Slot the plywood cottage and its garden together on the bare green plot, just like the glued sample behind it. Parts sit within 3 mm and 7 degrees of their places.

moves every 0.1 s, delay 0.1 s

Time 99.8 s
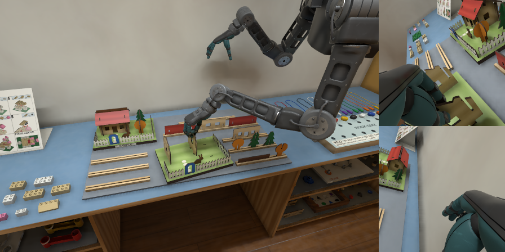C535 R539590540500600500404500527096t515488623i521606624m504606625r487607622e630594562 L503646444498600502597502526000t516458624i521444625m504445623r490460567e602598396

L500506499
L501508500
L501510500
L502510500t499497498m501504499
Lt499495498m501504500
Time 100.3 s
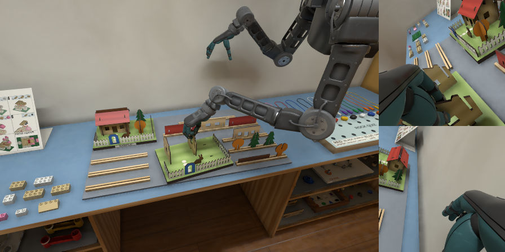C535 R539590540500600500404500527096t515488623i521606624m504606625r487607622e630594562 L502648444497600502597502526000t516459624i521444624m504446623r490460567e602598395

Lt499493497
Lt500488496m501504500
L502502500m500505498
L502499500t499488496m500507496
L501495500
L500491500
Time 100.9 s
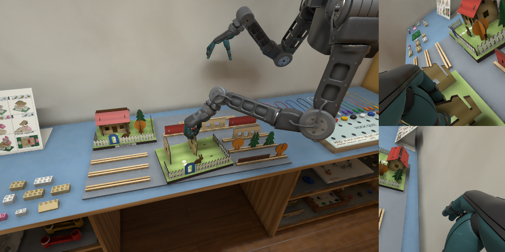C535 R539590540500600500404500527096t515488623i521606624m504606625r487607622e630594562 L503648444498600502597502526000t515461624i521446624m505447624r490460567e602598395

L499490500
L500494500
hold
hold
hold
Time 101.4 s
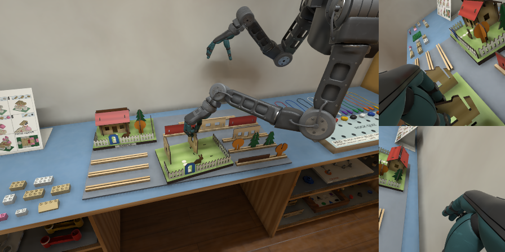C535 R539590540500600500404500527096t515488623i521606624m504606625r487607622e630594562 L503645444498600502597502526000t515461624i521446624m504448623r490460567e602598395

L499501499502501499500
L498503499504502499500
L498505499504502498500
L498505499504501498500
L499502500503501499500
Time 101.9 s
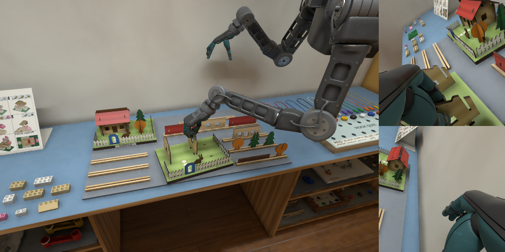C535 R539590540500600500404500527096t515488623i521606624m504606625r487607622e630594562 L502646444500600506597498523000t515461624i521446624m504448623r490460567e602598394

hold
L500500500
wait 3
L500501500
L500503500
L500504500
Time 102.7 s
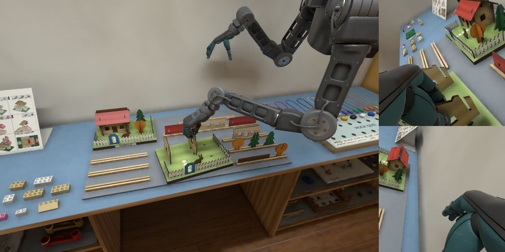C535 R539590540500600500404500527096t515488623i521606624m504606625r487607622e630594562 L502647444500600508597498523000t515461624i521446624m504448623r490460567e601598394

L500503500
L500502500
L500502500
L500502500
L500502500
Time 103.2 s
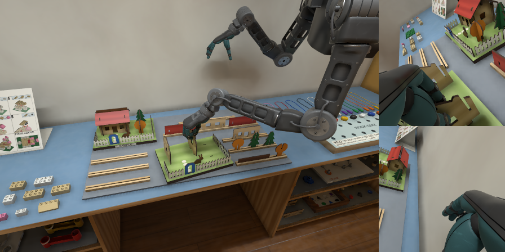C535 R539590540500600500404500527096t515488623i521606624m504606625r487607622e630594562 L502648444500600508597498523000t515461624i521446624m504448623r490460567e602598394

L500502500
L500502500
hold
hold
hold
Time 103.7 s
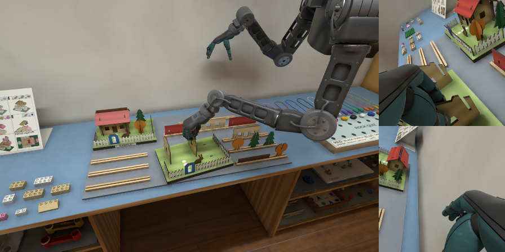C535 R539590540500600500404500527096t515488623i521606624m504606625r487607622e630594562 L502649444500600508597498523000t515461624i521446624m504448623r490460567e602598394

L500504500
L500507501
L500506501
L500502500
hold
hold
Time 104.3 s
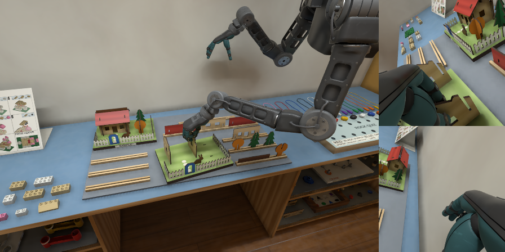C535 R539590540500600500404500527096t515488623i521606624m504606625r487607622e630594562 L502651444500600509597498523000t515461624i521446624m504448623r490460567e602598394

Lt499497499i500503499m500501499
Lt501500500i500501500m500501500
Lt500502500i500498500m500498500
L501500500t500504500i500495500m500496500
L500492500t499508500i500491501m500491501
L500482500i501491501m501491502
L499472500t500505500i502495501m501493502
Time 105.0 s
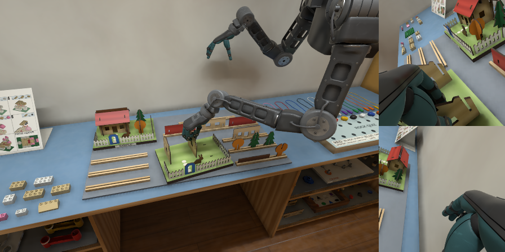C535 R539590540500600500404500527096t515488623i521606624m504606625r487607622e630594562 L502649444500600508597498523012t515468624i521439624m504442624r490460567e602598394

L500468501m501496501
L502474504500504500500
L505483508500508501500i501500500m501499500
L508491513499512501500e497496489
L510496517499516501500
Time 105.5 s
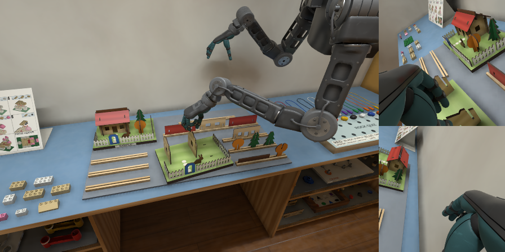C535 R539590540500600500404500527096t515488623i521606624m504606625r487607622e630594562 L504636448500600508599499513020t515471624i523436625m506436625r490460567e601597391

L511499519499518500500
L512501520500519500500
L512502520500519501500
L512503520500519501500
L512504520499518501500
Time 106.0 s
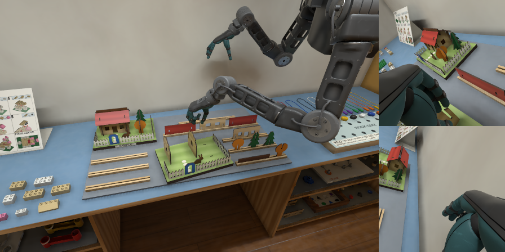C535 R539590540500600500404500527096t515488623i521606624m504606625r487607622e631594562 L509637457501600506598500481020t515471624i524436625m506436625r490460567e599595387

L512505520499519501500
L513505520500519501500
L512505519500519500500
L512505520499519500500
L512506520499518501500
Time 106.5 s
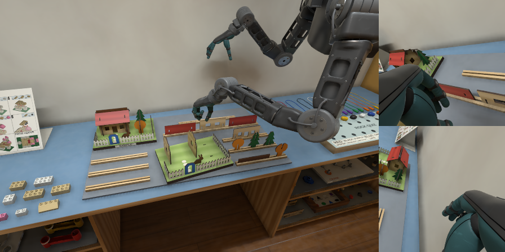C535 R539590540500600500404500527096t515488623i521606624m504606625r487607622e631594562 L516639469502600503584501446020t515471624i524436625m506436625r490460567e593593383

L512506520500518501500
L512507519500519501500
L512506520500519501500
L512508520499519500500
L512508520499519500500
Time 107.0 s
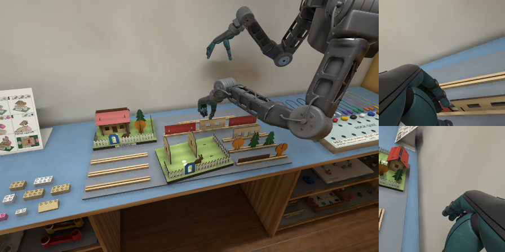C535 R539590540500600500404500527096t515488623i521606624m504606625r487607622e631594562 L522643479501600502563501422020t515471624i524436625m506436625r490460567e588591384

L512508520499519501500
L513510519500518501500
L512512519500518501500
L510514517499516501500
L508517515499514500500
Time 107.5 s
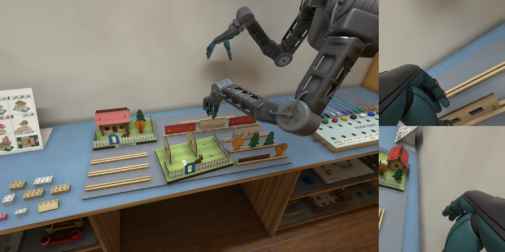C535 R539590540500600500404500527096t515488623i521606624m504606625r487607622e631594562 L529649490499600500531500405020t515471624i524436625m506436625r490460567e579590389

L506522509500509500500
L502525503
L501524500
L500519501
L500511500500500500500
